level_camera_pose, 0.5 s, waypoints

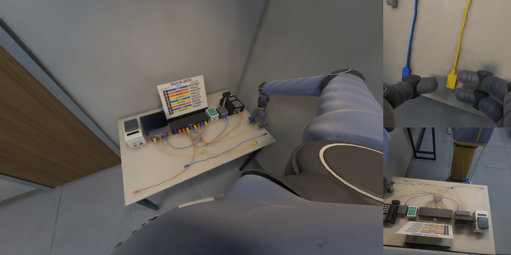R 582 900 717, 14 97 -18, -51 22 83, 26, tips 0 -25 159, 15 23 160, -15 24 160. Base. Camera 937, 0 79 61, 100 0 0
R646725429514597482449522583026t500500500i500500500m500500500 B500500500

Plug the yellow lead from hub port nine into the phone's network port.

R646733429514598483450522584026
